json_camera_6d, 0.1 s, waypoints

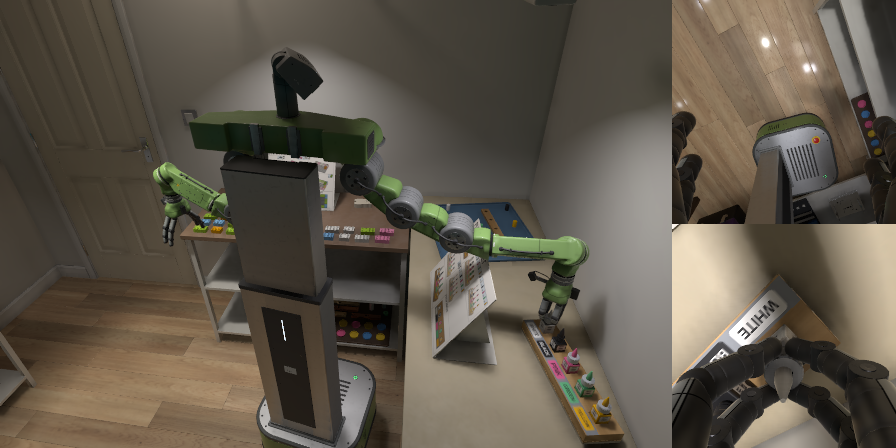R 665 289 1278, 5 85 53, 66 -43 61, 1, tips 19 -9 146, 18 9 146, -18 8 146, -18 -7 146. L -602 35 1636, 5 84 54, 60 -46 66, 126, tips 18 74 147, 18 -74 147, -18 -74 147, -18 74 147. Base. Camera 1061, -5 -84 -54
{"right": {"position": [0.665, 0.289, 1.278], "rotation": [-0.747, -0.321, 0.583, 0.663, -0.427, 0.615], "gripper": 0.001, "thumb": [0.019, -0.009, 0.146], "index": [0.018, 0.009, 0.146], "middle": [-0.018, 0.008, 0.146], "ring": [-0.018, -0.007, 0.146]}, "left": {"position": [-0.602, 0.035, 1.636], "rotation": [-0.798, -0.290, 0.528, 0.600, -0.458, 0.656], "gripper": 0.126, "thumb": [0.018, 0.074, 0.147], "index": [0.018, -0.074, 0.147], "middle": [-0.018, -0.074, 0.147], "ring": [-0.018, 0.074, 0.147]}, "base": [0.000, 0.000, 0.000]}

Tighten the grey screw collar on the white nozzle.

{"right": {"position": [0.664, 0.288, 1.278], "rotation": [-0.332, -0.490, 0.806, 0.942, -0.215, 0.257], "gripper": 0.000, "thumb": [0.018, 0.000, 0.142], "index": [0.018, -0.005, 0.139], "middle": [-0.018, -0.006, 0.140], "ring": [-0.018, 0.007, 0.140]}, "left": {"position": [-0.602, 0.035, 1.637], "rotation": [-0.798, -0.289, 0.529, 0.600, -0.458, 0.656], "gripper": 0.126, "thumb": [0.018, 0.074, 0.147], "index": [0.018, -0.074, 0.147], "middle": [-0.018, -0.074, 0.147], "ring": [-0.018, 0.074, 0.147]}, "base": [-0.001, 0.000, 0.000]}
